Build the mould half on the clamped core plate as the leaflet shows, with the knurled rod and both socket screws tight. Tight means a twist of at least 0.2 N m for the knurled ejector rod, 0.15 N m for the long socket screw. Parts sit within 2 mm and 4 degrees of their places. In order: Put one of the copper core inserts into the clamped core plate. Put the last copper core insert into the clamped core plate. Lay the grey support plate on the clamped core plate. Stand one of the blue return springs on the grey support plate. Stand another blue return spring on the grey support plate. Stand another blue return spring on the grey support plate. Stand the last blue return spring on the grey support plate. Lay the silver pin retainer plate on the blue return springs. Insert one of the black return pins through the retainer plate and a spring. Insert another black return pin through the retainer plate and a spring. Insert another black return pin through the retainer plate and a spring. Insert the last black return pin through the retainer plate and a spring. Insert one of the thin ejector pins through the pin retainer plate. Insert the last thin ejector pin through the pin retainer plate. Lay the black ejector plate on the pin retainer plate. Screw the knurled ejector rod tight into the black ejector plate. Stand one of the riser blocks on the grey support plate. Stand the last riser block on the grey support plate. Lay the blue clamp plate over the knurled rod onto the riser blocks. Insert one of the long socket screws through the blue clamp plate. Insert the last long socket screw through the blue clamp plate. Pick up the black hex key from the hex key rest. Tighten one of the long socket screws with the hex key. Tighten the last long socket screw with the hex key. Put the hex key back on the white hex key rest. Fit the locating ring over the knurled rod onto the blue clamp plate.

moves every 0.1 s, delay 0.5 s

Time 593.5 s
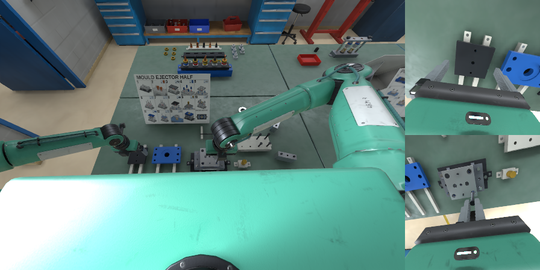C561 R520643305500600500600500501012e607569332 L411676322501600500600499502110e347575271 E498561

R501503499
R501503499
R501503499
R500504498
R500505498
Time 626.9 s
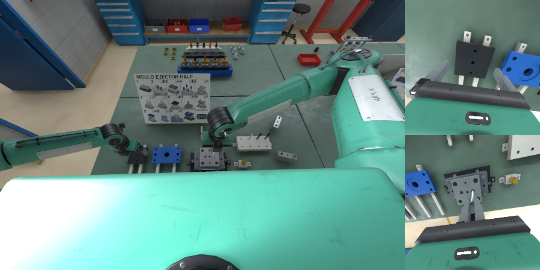C561 R517641313500600499600500501011e604561335 L411676322501600500600499502110e347574271 E498561

R501505499
R501505499
R501505499
R501505499
R501505499
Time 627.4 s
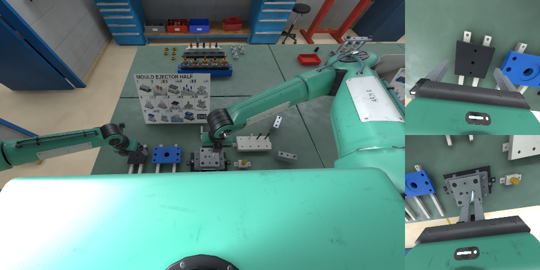C561 R517642313500600499600500501011e604562335 L411676322501600500600499502110e347574271 E498561

R501505499
R501505499
R501505499
R501505499
R501505499e499501500
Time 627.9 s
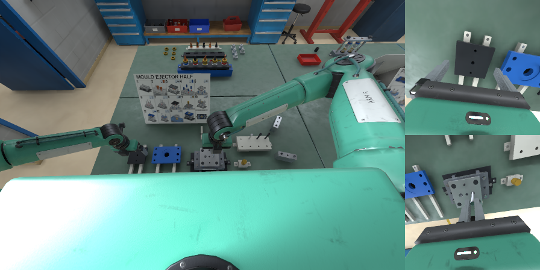C561 R517645313500600499600500501011e603564335 L411676322501600500600499502110e347574271 E498561

R501505499e499501500
R501505499e499502500
R501505499
R501504499
R501505499
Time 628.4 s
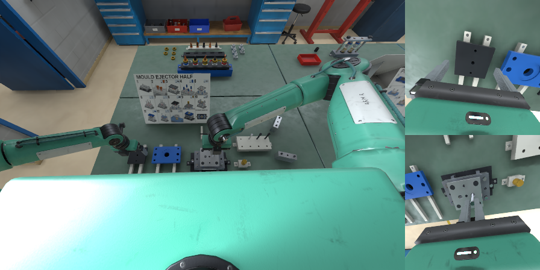C561 R517649313500600499600500501011e603566334 L411676322501600500600499502110e347574271 E498561

R501505499
R501505499
R501505499
R501505499
R501505499
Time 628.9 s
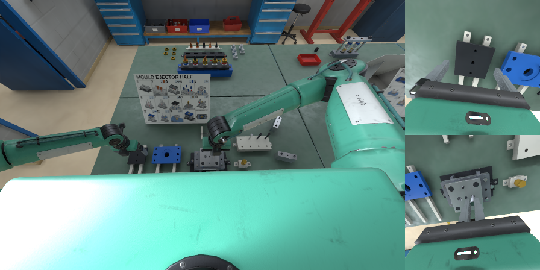C561 R517652313500600499600500501011e603568334 L411676322501600500600499502110e347574271 E498561

R501505499
R501505499
R501505499
R501505499
R501505499
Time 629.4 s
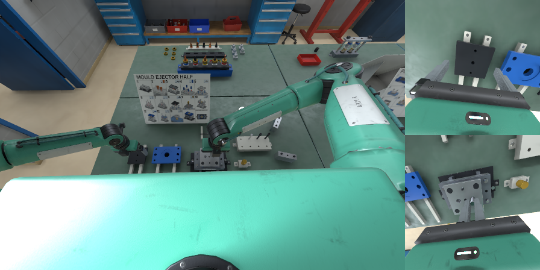C561 R517655313500600499600500501011e602570334 L411676322501600500600499502110e347574271 E498561

R501505499
R501503499
R501501499
hold
hold
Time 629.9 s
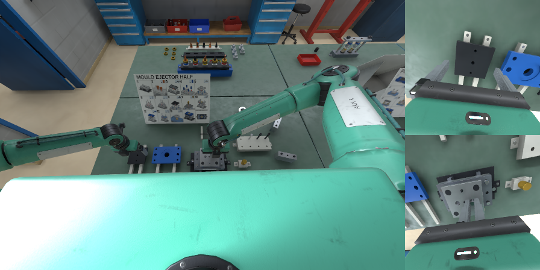C561 R517658313500600499600500501011e602572334 L411676322501600500600499502110e347574271 E498561

R501499499500500500520
hold
hold
hold
R501498499
R502489500
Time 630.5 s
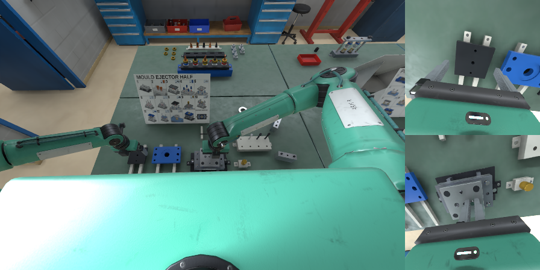C561 R517660313500600499600500501011e602573334 L411676322501600500600499502110e347574271 E498561

R507481503
R524487513
R541499523
R551504529
R554505531e545484474
